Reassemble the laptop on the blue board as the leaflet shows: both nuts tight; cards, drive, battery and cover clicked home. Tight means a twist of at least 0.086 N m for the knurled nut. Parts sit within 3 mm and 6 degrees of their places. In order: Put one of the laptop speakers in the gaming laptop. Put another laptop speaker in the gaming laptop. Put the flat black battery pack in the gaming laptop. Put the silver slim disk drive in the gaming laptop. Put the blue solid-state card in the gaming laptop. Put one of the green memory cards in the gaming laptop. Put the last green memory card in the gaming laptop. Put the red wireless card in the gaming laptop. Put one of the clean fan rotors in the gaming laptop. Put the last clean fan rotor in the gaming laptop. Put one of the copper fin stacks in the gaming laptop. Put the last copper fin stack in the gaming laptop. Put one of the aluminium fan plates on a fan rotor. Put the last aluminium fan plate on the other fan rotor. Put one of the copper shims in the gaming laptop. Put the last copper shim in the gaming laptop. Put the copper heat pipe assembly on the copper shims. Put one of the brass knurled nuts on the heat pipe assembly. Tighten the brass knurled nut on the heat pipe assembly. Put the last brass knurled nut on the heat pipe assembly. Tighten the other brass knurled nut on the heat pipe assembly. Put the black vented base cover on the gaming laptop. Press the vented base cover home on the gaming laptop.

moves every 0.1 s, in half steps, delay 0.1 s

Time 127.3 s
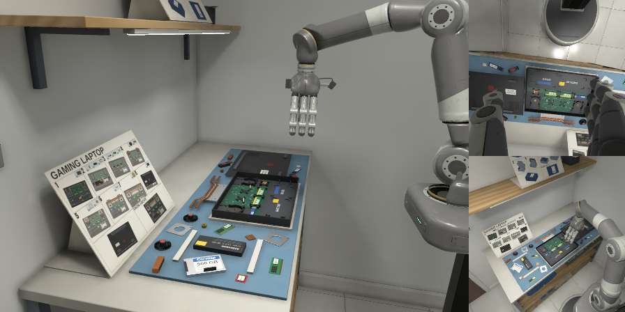C519 R564575570500600500484500401153t500408676i530590678m500590678r470590678e640488509

hold
R500496500
R500486500e500486500
R500474500e500472500
R500462500e500462500
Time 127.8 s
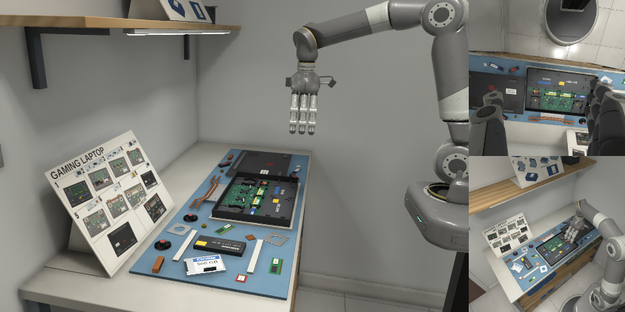C519 R564571570500600500484500401153t500408676i530590678m500590678r470590678e640485509

R500452500e502460499
R500448500e502458499
R500456500e500458500
R500458500e500458500
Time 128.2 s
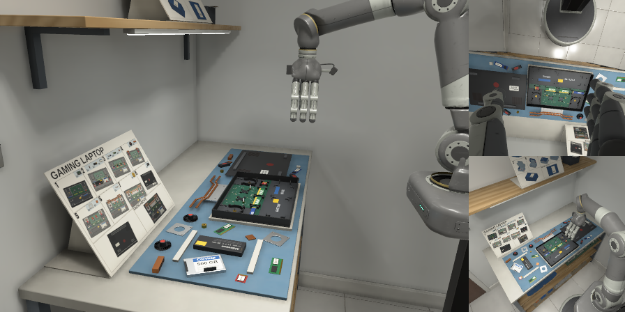C519 R564561570500600500484500401153t500408676i530590678m500590678r470590678e640476509

R500460500e500458500
R500460500e500458500
R500460500e500458500
R500458500e500458500
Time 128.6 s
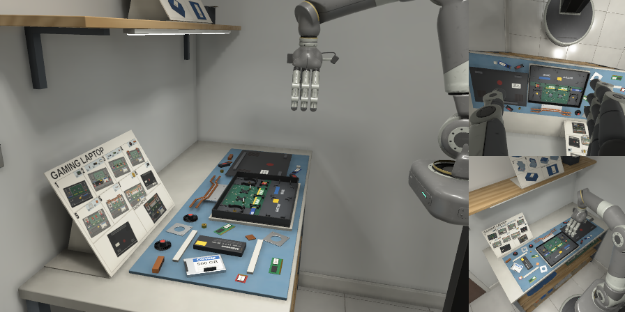C519 R564551570500600500484500401153t500408676i530590678m500590678r470590678e640467509

R500458500e500458500
R500460500e500458500
R500460500e500458500
R500460500e500458500
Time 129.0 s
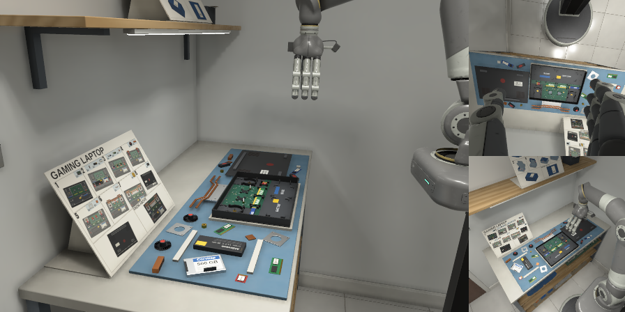C519 R564543570500600500484500401153t500408676i530590678m500590678r470590678e640457509

R500466500e498460501
R500480500e498468501
R500492500
hold
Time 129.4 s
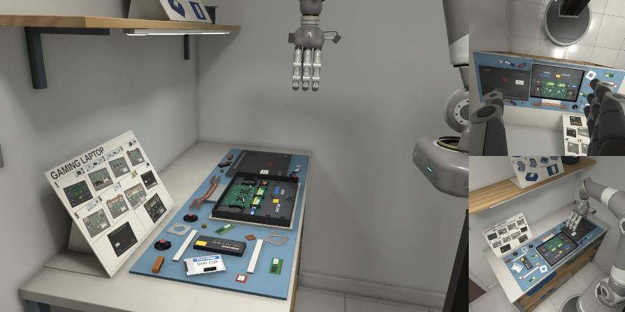C519 R564538570500600500484500401153t500408676i530590678m500590678r470590678e640451509

hold
hold
hold
B501500498
B507500489
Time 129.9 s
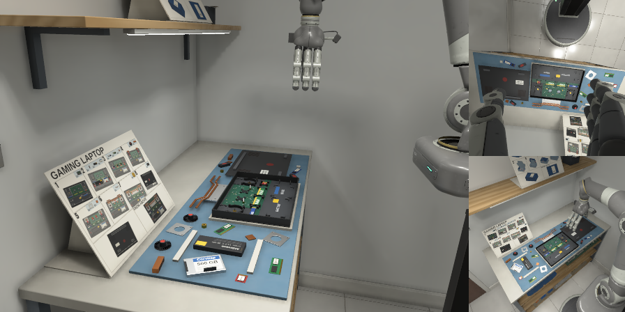C519 R564538570500600500484500401153t500408676i530590678m500590678r470590678e640451509

R500500500 B518500473
R497502503 B530499456
B538498443
R497502505 B541498437
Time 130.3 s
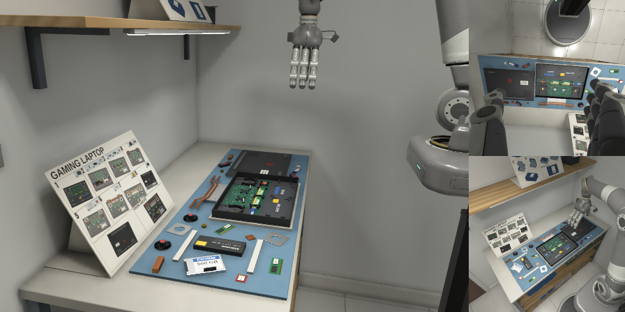C519 R563538583500600500474500403153t500408676i530590678m500590678r470590678e631451516

B542498438
B538498443
B531498453
B521499469
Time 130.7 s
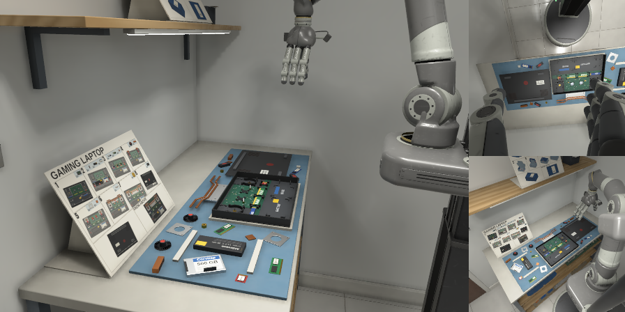C519 R565538609500600500455500411153t500408676i530590678m500590678r470590678e619451528

B509500488
R502496493
hold
hold
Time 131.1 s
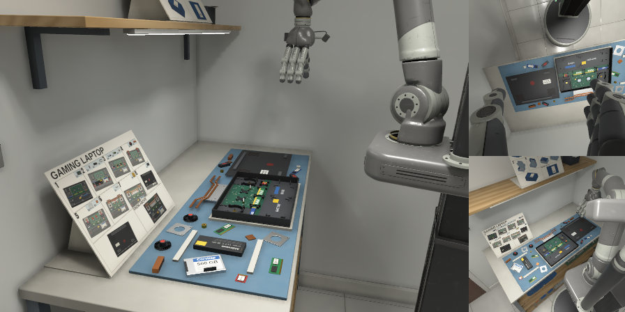C519 R565538611500600500453500412153t500408676i530590678m500590678r470590678e618451529

hold
hold
hold
R500500500
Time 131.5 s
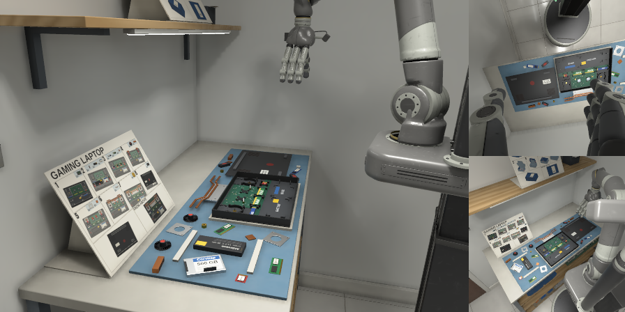C519 R565538611500600500453500412153t500408676i530590678m500590678r470590678e618451529

hold
hold
hold
Ri500505498r500505498
Ri500516492r500516492
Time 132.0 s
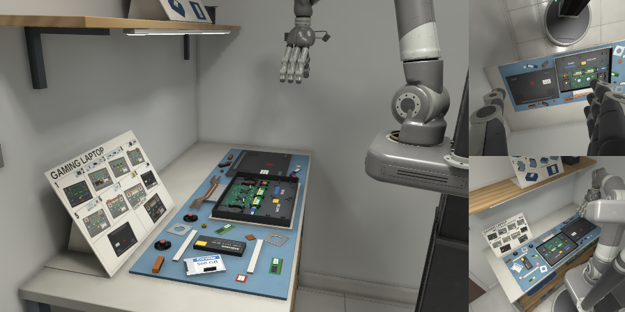C519 R565538611500600500453500412153t500408676i530590678m500590678r470590678e618451529

Ri500522488r500522488
Ri500523486r500523486
Ri500516489r500516489
Ri500513490r500513490
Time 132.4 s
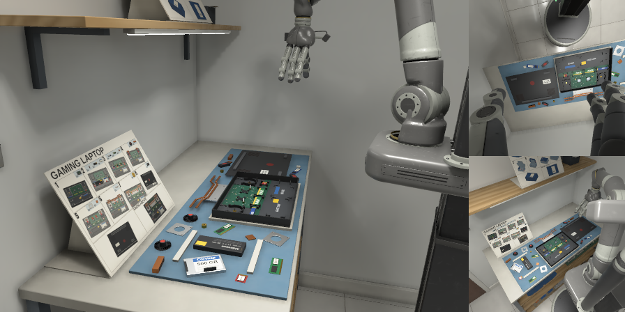C519 R565538611500600500453500412153t500407676i530613666m500590678r470613666e618451529

Ri500509493r500509493
hold
R498502501500502500500t500504500i500503497m500497500
R489514505500518500500t500512500i500501499m500489500r500501499
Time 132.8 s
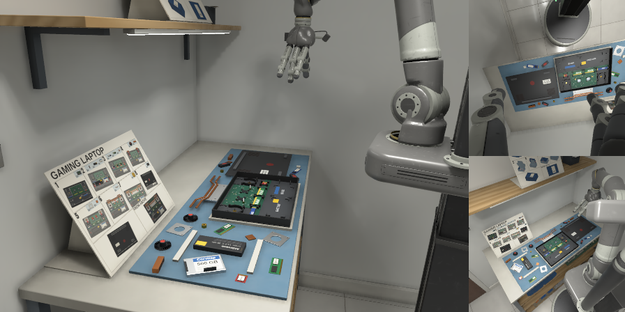C519 R565538611500600500453500412153t500407676i530624657m500590678r470624657e618451530

R475532514500536500500m500488500
R459552522498556499500t500510499m500489499
R450566527498574499500t500508499m500490499
R444572529498582499500t500508500m500489500
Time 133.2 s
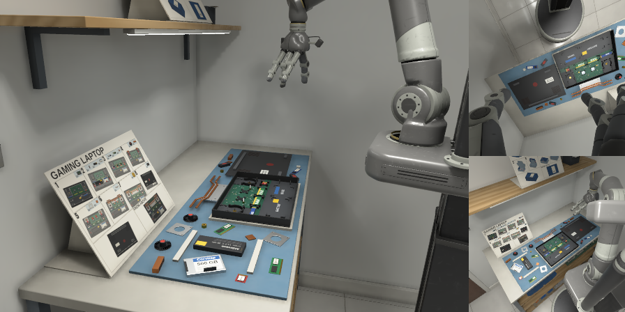C519 R559547615501600498426499432133t500420676i530625657m500576678r470625657e610455537

R442572529498586499500t500507500m500488500
R442574531500586500500t500507500m500487500
R442576529500586500500t500507500m500488500
R442574529498586501500t500507500m500488500
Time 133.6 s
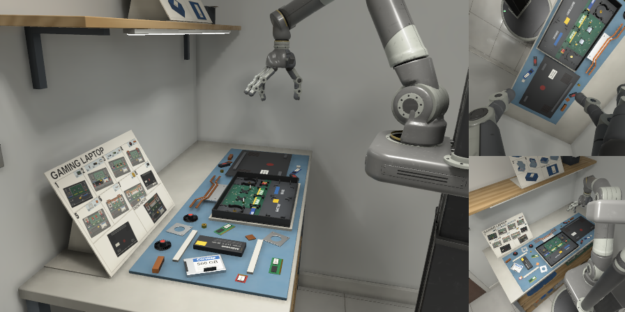C519 R546563621501600496400500492111t500428676i530625657m500562678r470625657e596464548

R442574529499586502500t500508500m500488500
R442576531501586504500t500509500m500488500
R442574531501584504500t500510500m500488500
R442574529499586504500t500510500m500488500
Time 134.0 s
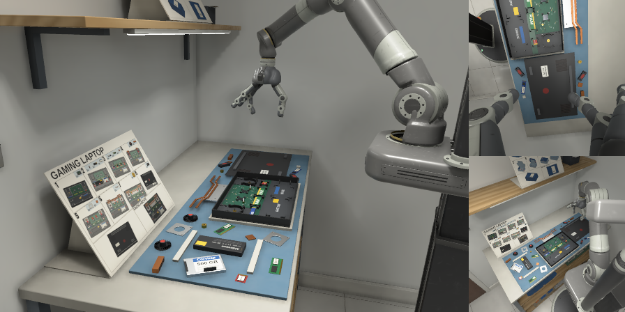C519 R533580628498600495417501555089t500436676i530625657m500548678r470625657e583475555

R442574529499586504500t500510500m500488500
R442574529501586504500t500509500m500488500
R442574529501586504500t500509500m500495500
R440574530502586506500t500511500m500495500
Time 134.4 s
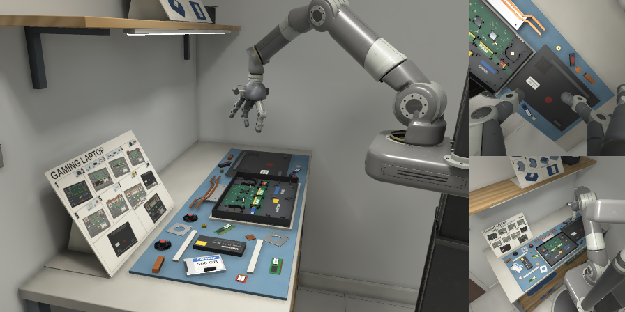C519 R520596635494600497469501595065t500447676i530625657m500535678r470625657e570490560

R440574530504586505500t500512500m500496500
R442574531504586505500t500512500
R442574529504586505500t500512499m500498500
R444574529504584505500t500504499i500499501m500494499r500499501
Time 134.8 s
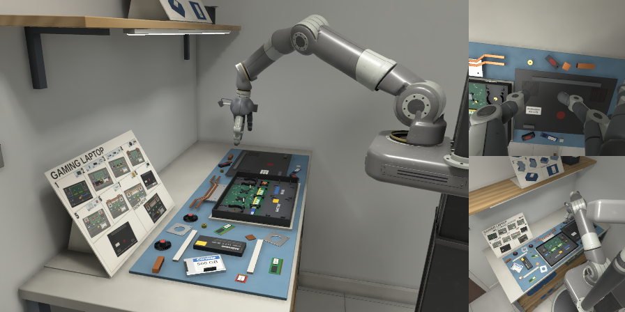C519 R508613642492600503534500594048t500459676i530625657m500530678r470625657e559509561

R447570526504578505500t500516495i500495504m500474491r500495504
R461562517503556503500t500505500i500500501m500501500r500501500
R478550510503530503500t500514497i500497503m500485495r500497502
R490536507503514503500t500498502i500503498m500515504r500503498
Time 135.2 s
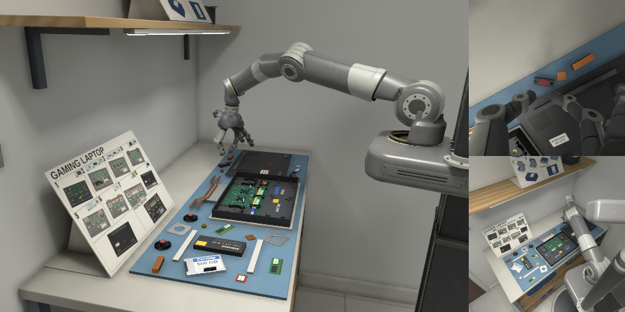C519 R498628646493599508575499566026t500470674i530623658m500519675r470623658e555527563

R495524504
R498514501t500495502
R500510500
hold
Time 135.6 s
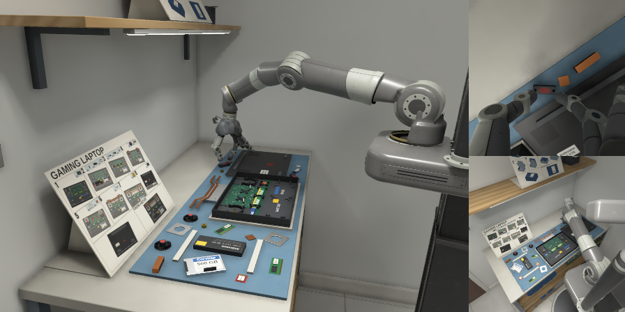C519 R497632647493599510578500563038t500469676i530625657m500529678r470625657e554530564

hold
hold
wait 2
R498502499
R496504499498498501500
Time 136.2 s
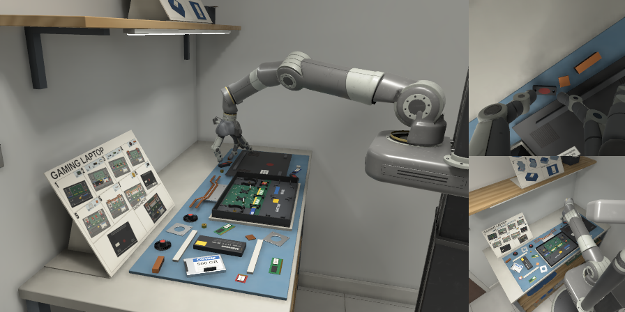C519 R497633647492599510577500563039t500468676i530625657m500530678r470625657e554530564

R496514499
R498522501
R500518500
hold
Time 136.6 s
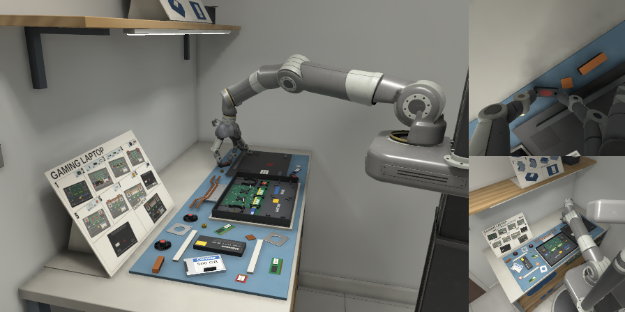C519 R496636647492599509577500564039t500468676i530625657m500530678r470625657e555533565

hold
Rt500504500m500497500
Rt500505500m500496500
hold
Rt500505500m500496500
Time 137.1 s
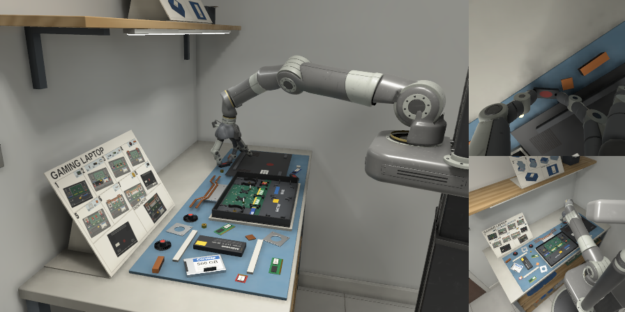C519 R496636647492599509577501564034t500471676i530625657m500528678r470625657e555533565

Rt500505500m500496500
Rt500505500m500501500
Rt500501500m500499500
Rt500507497i500498502m500488496r500498502
Rt500514495i500494505m500477492r500495505
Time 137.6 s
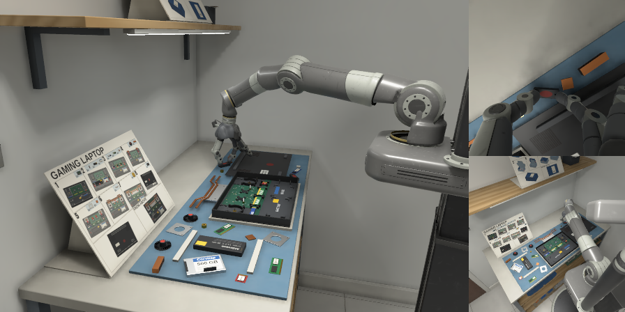C519 R496636647492599509577501564030t500474676i530625657m500527678r470624657e555533565

Rt500519492i500491508m500470488r500491508
R500500500i500491507r500491507
R500488500i500492506r500492506
R500476500i500492506r500492506
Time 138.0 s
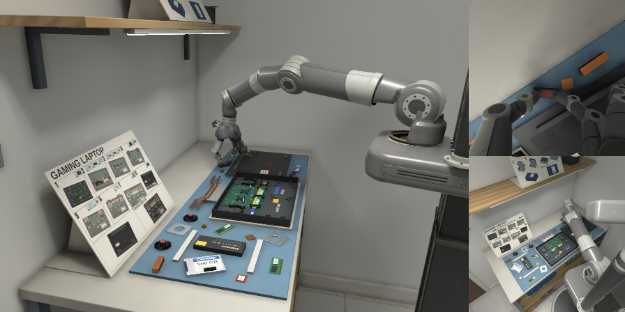C519 R496636647492599509577500564029t500474676i530615665m500527678r470614665e555533565

R500474500i500492505r500492505
R500482500i500492505r500492505
R500488500
R500492500i500493504r500494503
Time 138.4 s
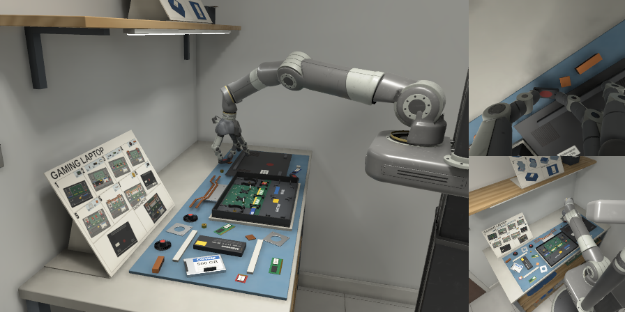C519 R496631647492599509577500564029t500474676i530606671m500527678r470605671e555530564

Ri500493504r500494503
hold
Ri500496502r500494503
hold
hold
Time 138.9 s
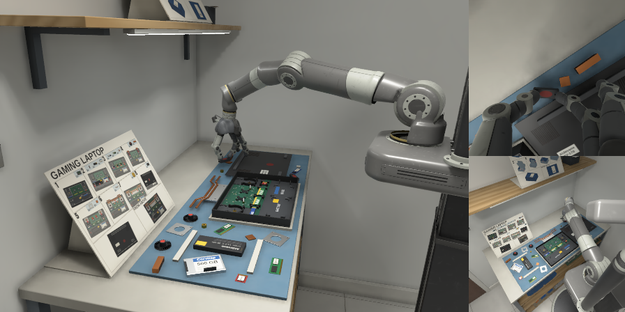C519 R496631647492599509577500564029t500474676i530599675m500527678r470599675e555530564

R507476494500502500500i500498501r500497501e493480481
R515456485500504500500e494450471
R532460468500514500500e494428456
R553482453500524500500
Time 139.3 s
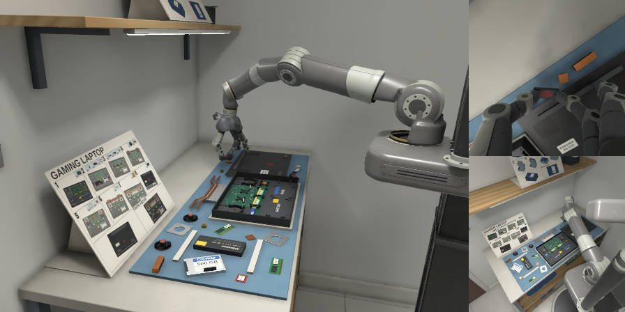C519 R498625645492599509579501562029t500474676i530597676m500527678r470595676e553520558

R563492442500530500500
R572494433499532498500
R583498426499536498500
R586500421499538498500
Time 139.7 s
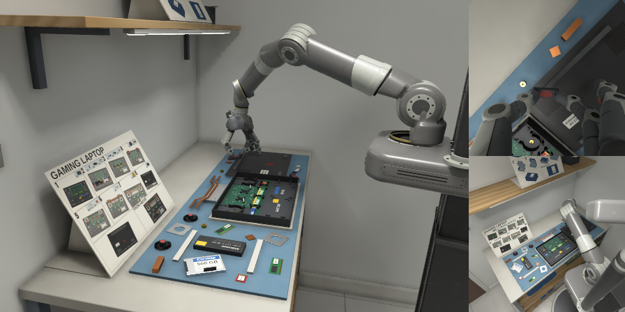C519 R513623631494599511591501542029t500474676i530597676m500527678r470595676e552503544

R587500421499538498500
R587502419499538498500
R587502421499538498500
R587500421499538496500
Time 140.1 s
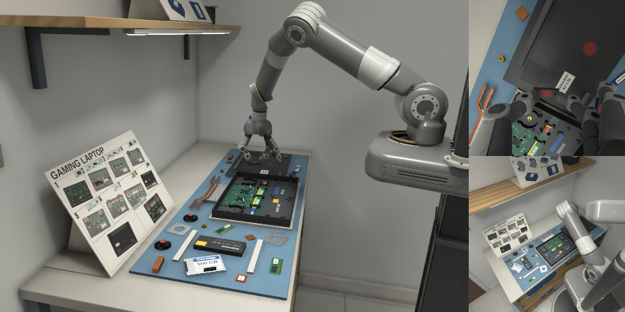C519 R532624613497599513599502514029t500474676i530597676m500527678r470595676e555490529

R586500421497538497500
R581500427498534499500
R572504438499530498500
R552510456499524498500
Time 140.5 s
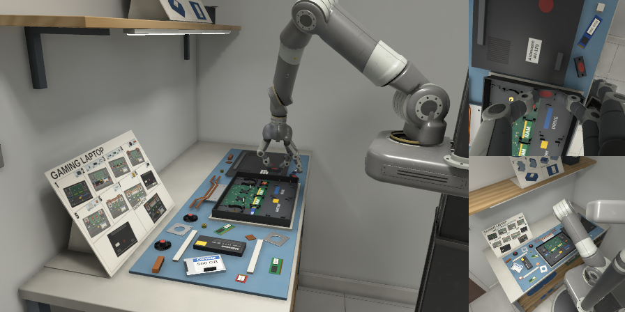C519 R551624596500599512599501487029t500474676i530597676m500527678r470595676e559483519

R529514471499516498500
R515518485
R507516494
R502512499
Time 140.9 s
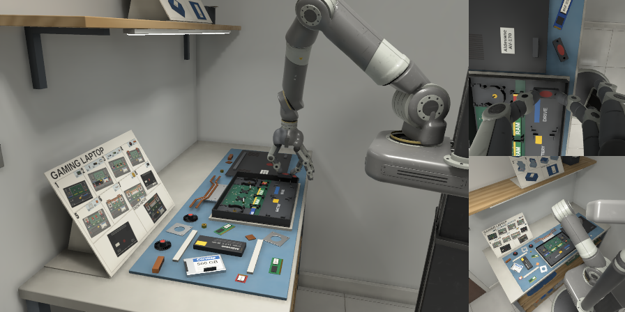C519 R557627590502599512597501477029t500474676i530597676m500527678r470595676e558483518

R501508502
hold
hold
hold
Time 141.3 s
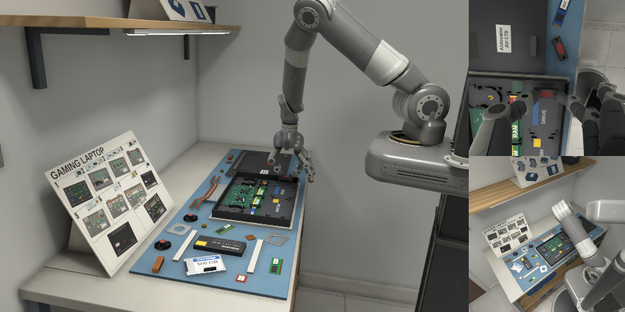C519 R557628590503599512597500477029t500474676i530597676m500527678r470595676e558484519

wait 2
R498504499
R496508499
R496512501
R500514500
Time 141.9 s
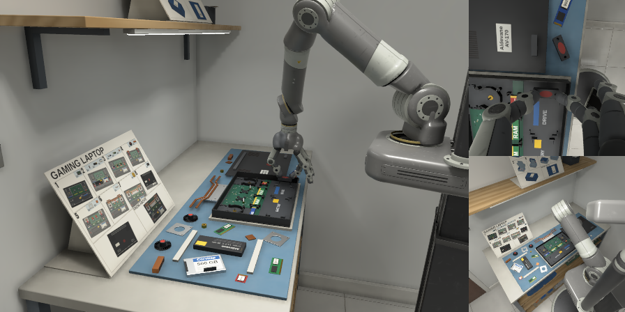C519 R556630590503599512597500477029t500474676i530597676m500527678r470595676e557485519

R500516500
R500514500
R500508500
hold
